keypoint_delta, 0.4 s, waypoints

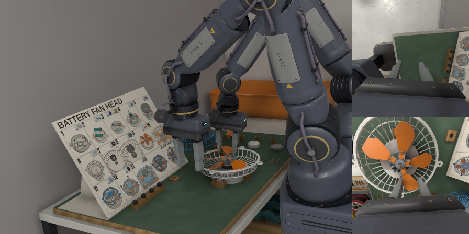R 108 497 1345, -8 99 11, -90 -12 42, 39. L -10 406 1019, 0 100 0, -75 0 67, 47. Base. Camera 590, -3 27 96, 99 11 0

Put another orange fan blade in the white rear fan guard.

R490508502490499510500502479 L500500500 B500500500
